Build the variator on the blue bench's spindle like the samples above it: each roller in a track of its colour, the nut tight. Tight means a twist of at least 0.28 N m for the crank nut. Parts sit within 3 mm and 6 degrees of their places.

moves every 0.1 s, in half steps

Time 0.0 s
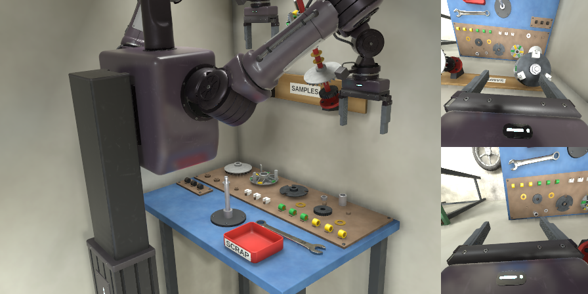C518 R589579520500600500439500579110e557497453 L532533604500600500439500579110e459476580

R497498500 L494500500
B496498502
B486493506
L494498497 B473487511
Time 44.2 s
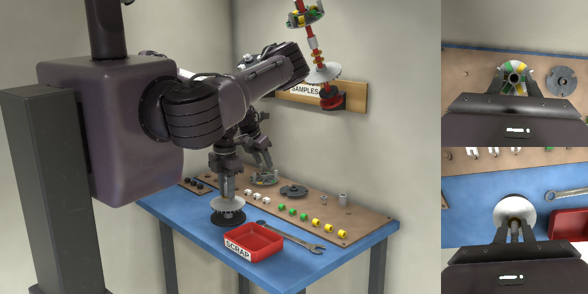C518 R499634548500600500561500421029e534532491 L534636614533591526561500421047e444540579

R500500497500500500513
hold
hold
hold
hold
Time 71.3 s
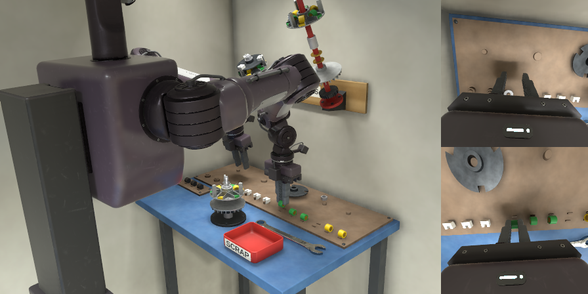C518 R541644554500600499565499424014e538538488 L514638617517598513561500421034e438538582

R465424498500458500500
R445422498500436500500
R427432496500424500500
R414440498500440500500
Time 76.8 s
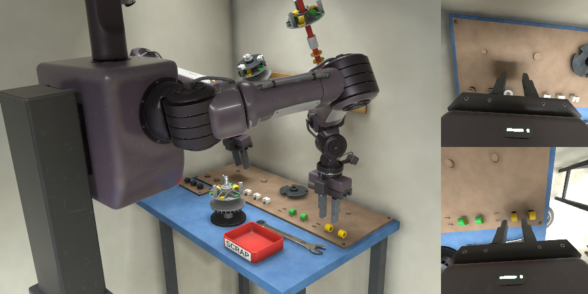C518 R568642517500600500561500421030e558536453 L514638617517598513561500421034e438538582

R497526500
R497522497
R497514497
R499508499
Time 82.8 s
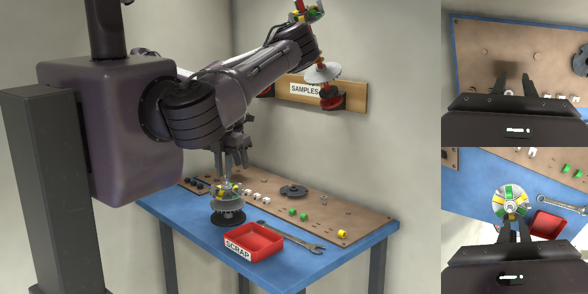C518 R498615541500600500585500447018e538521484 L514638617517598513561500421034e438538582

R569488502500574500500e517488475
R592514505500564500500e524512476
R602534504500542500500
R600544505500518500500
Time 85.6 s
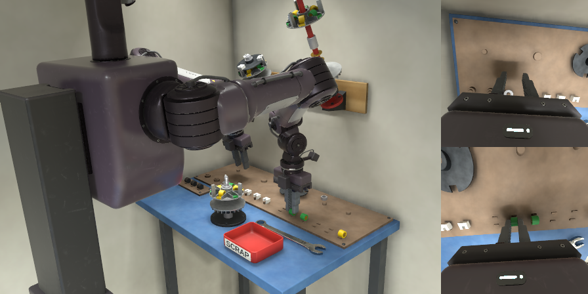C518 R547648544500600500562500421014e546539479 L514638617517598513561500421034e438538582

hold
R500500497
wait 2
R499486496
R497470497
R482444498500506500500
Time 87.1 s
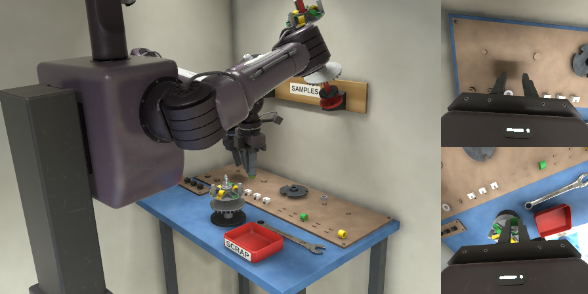C518 R514615546500600500535500406014e541521481 L514638617517598513561500421034e438538582

R395464502499528501500e454472536
R404488502500526500500e461500538
R421512502500522500500e467512535
R449536499500514500500e476520529
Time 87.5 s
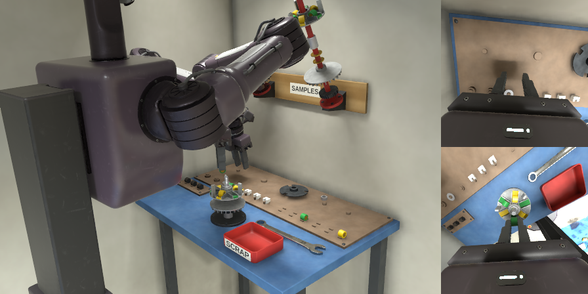C518 R494612547500600499517499401014e532519488 L513638617517598513561500421034e438538582

R476550498501506501500e486526522
R492546497501502501500
R499530496
R500522494
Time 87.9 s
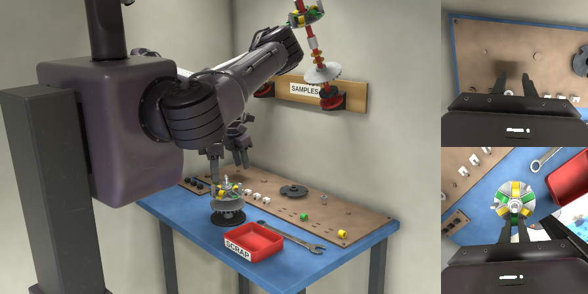C518 R490622547500600500514500401014e530523491 L514638617517598513561500421034e438538582

R500520492
R502522493
R501520496
R500516497
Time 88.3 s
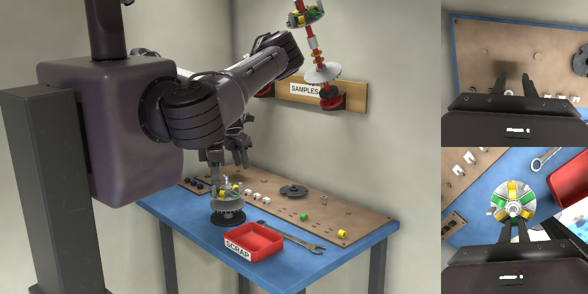C518 R490627547500600500514500401014e531526492 L514638617517598513561500421034e438538582

R500512497
R500506497
hold
hold
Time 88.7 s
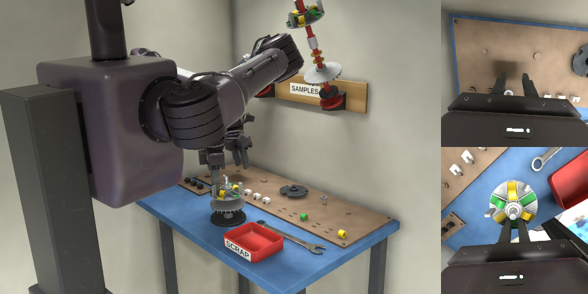C518 R491628547500600500514500401014e530527492 L514638617517598513561500421034e438538582

hold
hold
R500500494
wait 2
R500500497
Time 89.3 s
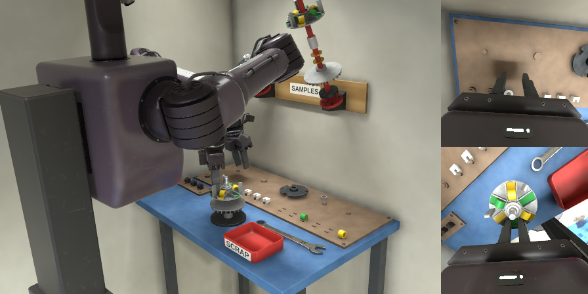C518 R491628546500600500514500401014e531527492 L514638617517598513561500421034e438538582

hold
R500500497500500500510
R500500497500500500504
hold
hold
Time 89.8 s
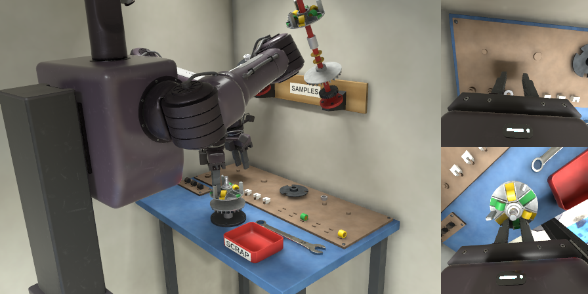C518 R491628547500600500514500401024e531527492 L514638617517598513561500421034e438538582

hold
hold
R499496496
R500488497
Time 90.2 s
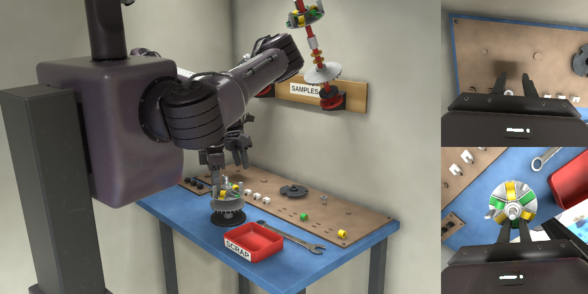C518 R491628546500600500514500401018e531527492 L514638617517598513561500421034e438538582

R500474497
R500446497
R504422496500500500512
R524422488500496500500
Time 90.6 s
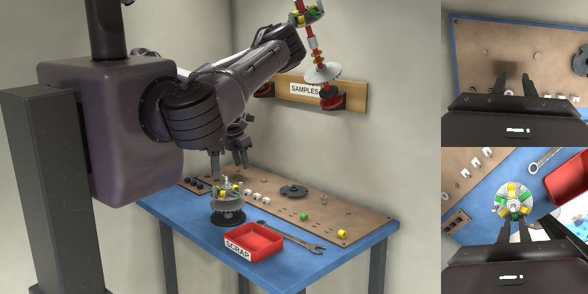C518 R491615546500600500515500401018e531521490 L514638617517598513561500421034e438538582

R548442475500492500500e526460458
R577476461500488500500
R597506453500482500500
R605520450500480500500
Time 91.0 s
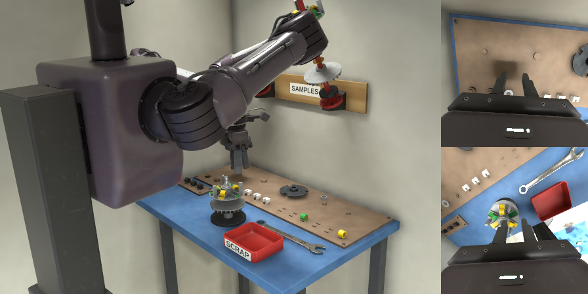C518 R509612538500600500525500403030e540516478 L514638617517598513561500421034e438538582

R605522450500482500500
R602520450500482500500e536502442
R601520449500482500500e530500442
R600524450500482500500
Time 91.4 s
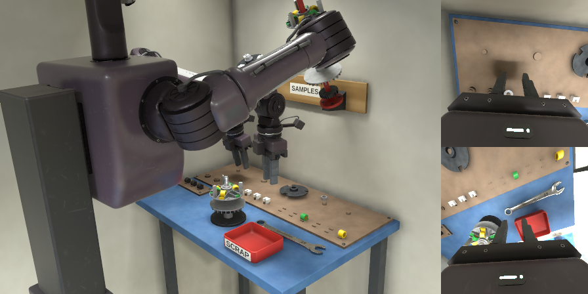C518 R532617528499600500538500408030e549516464 L514638617517598513561500421034e438538582

R601528452500482500500
R601532455501482499500
R600536453500482497500e526536458
R597540453499482499500e527552459
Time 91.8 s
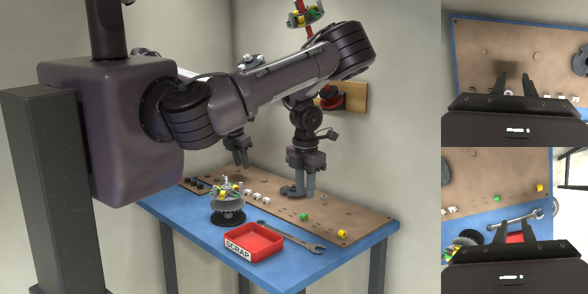C518 R554625518500600500551500414030e555520452 L514638617517598513561500421034e438538582

R592544454500484500500e522554465
R581542460500486500500e514544475
R567540468501486499500e509534489
R548546478501490499500
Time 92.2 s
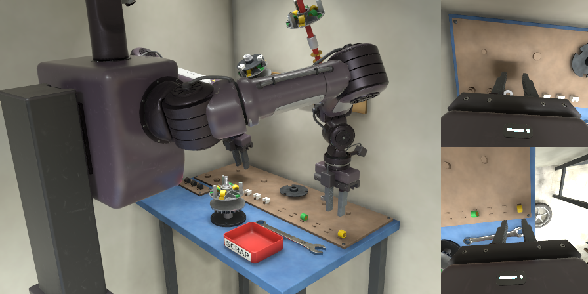C518 R572635510499600500560500420030e559530445 L514638616517598513561500421034e438538582

R533552482500494497500
R516534490499496499500e503528509
R503510497
hold
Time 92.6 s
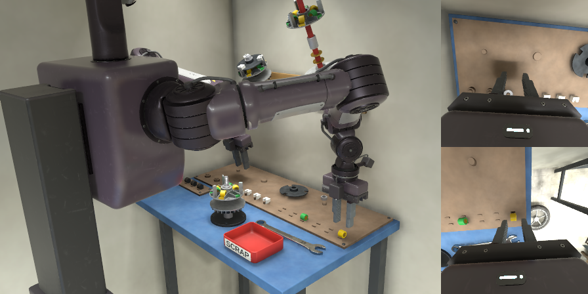C518 R575641508500600499561500421030e560535445 L514638617517598513561500421034e438538582

hold
hold
hold
R497498500
R496498501
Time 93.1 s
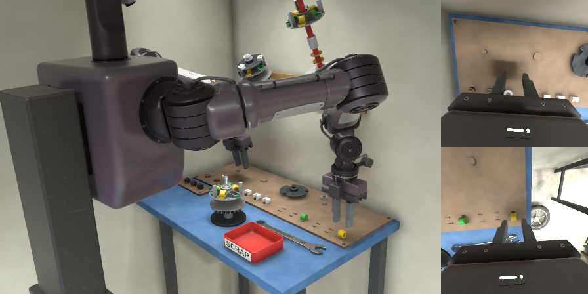C518 R575641508500600499561500421030e560535445 L514638617517598513561500421034e438538582

hold
hold
hold
R497510497
R497524497
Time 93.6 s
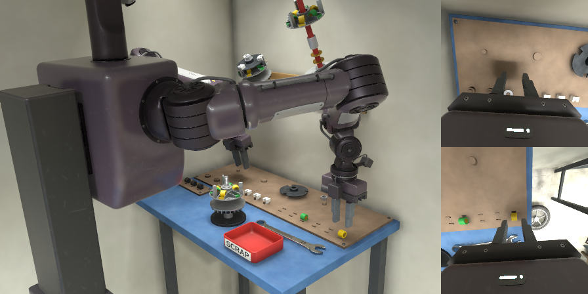C518 R575642508500600499561500421030e560535445 L514638617517598513561500421034e438538582

R497528497
R497524500
R499518499
R499510499
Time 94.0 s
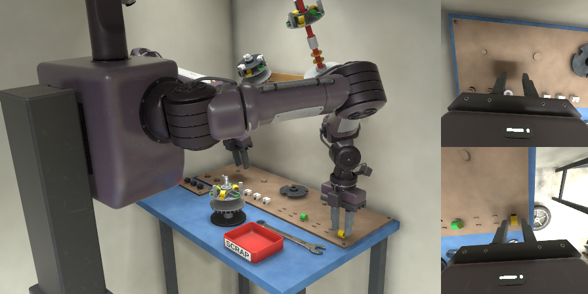C518 R574647508500600499561499421030e560538447 L514638617517598513561500421034e438538582

hold
hold
R499498499501500499470
hold
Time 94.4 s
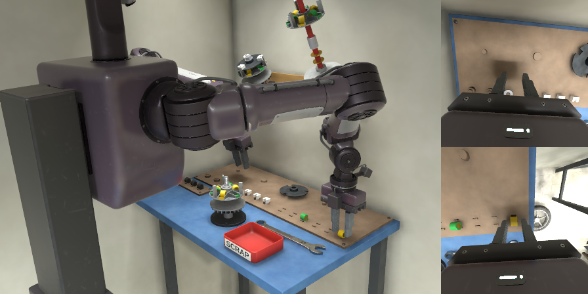C518 R574648508500600500561500421030e560538446 L514638617517598513561500421034e438538582

R497500497
hold
hold
hold
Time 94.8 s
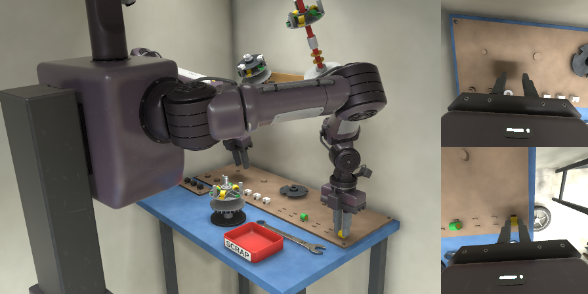C518 R574648508500600500561500421014e560539446 L514638617517598513561500421034e438538582

hold
hold
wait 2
R497486500
R493470501500502500500
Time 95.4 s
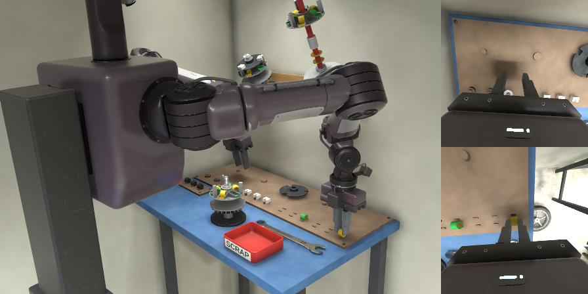C518 R574646508500600500561500421014e560538446 L514638617517598513561500421034e438538582

R473450515500514500500
R446438530500530500500
R422440546499542501500
R406448555499548501500e490486547
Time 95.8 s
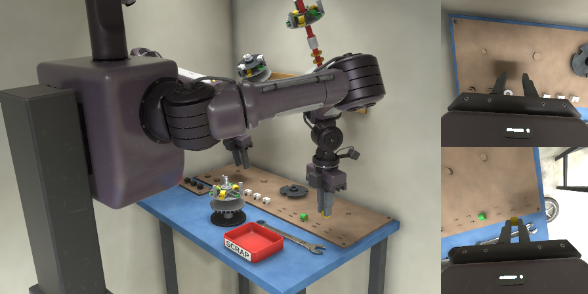C518 R562634516500600500540500408014e559534447 L514638616517598513561500421034e438538582

R402454560500552500500
R403454558500554500500
R403456555500554500500e475476566
R402454557500554500500e464456575
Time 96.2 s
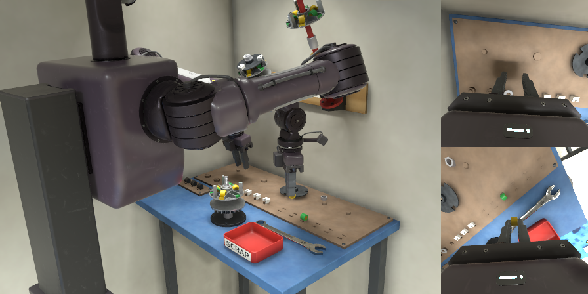C518 R540625529500600500501500400014e555531459 L514638617517598513561500421034e438538582

R402454557500554500500e457458576
R400456555499554501500e452468574
R399460554500556503500e447468571
R396464551501558501500e443472567
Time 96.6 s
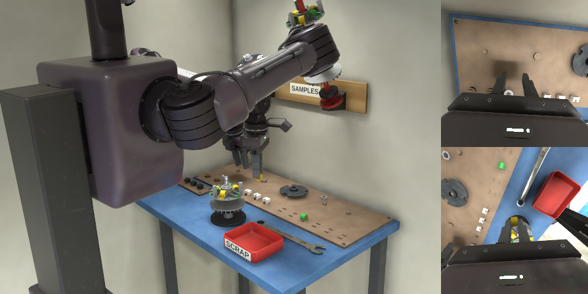C518 R519616542500600499460499408014e545522475 L514638617517598513561500421034e438538582

R395468547500560500500e437476567
R395474544500560500500e437490564
R405490540501552501500e438496557
R423510530501544501500e446504547
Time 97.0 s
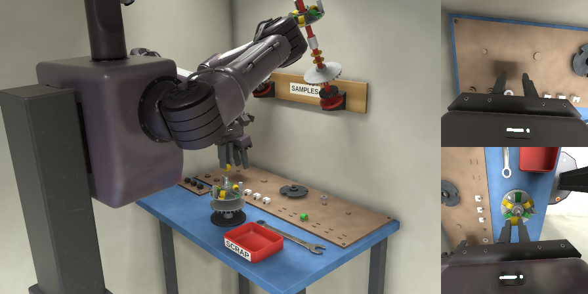C518 R497612552500600500427499432014e532518488 L514638617517598513561500421034e438538582

R456530518500528500500e468522534
R482548504500512500500e488536522
R497544497
R503530497
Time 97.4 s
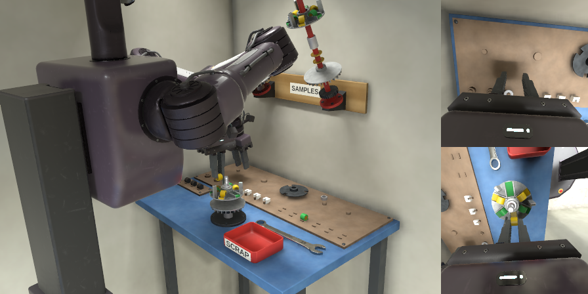C518 R493621554500600499421499439014e527523494 L514638617517598513561500421034e438538582

R503522500
R503520500
R503522497
R501520499
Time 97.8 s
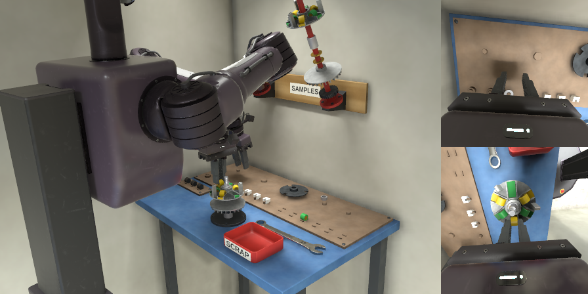C518 R493626554500600499421499439014e527526495 L514638617517598513561500421034e438538582

R500516497
R501512496
R501506496
hold
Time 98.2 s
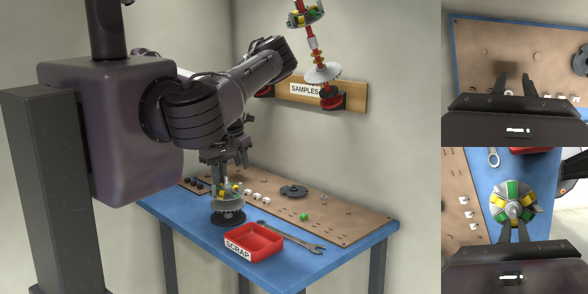C518 R493628554500600500421499439014e527528495 L514638617517598513561500421034e438538582

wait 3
R501498496
hold
hold
R501498496500500500510
R501498496500500500504
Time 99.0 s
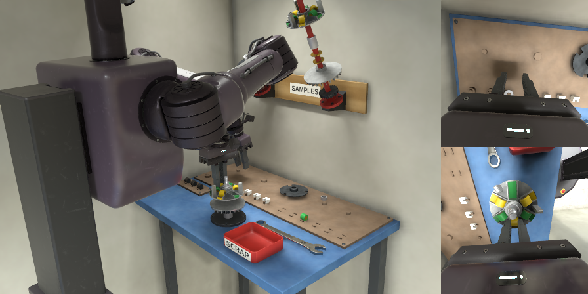C518 R494628554499600500421499439014e528528495 L514638617517598513561500421034e438538582

hold
hold
hold
hold
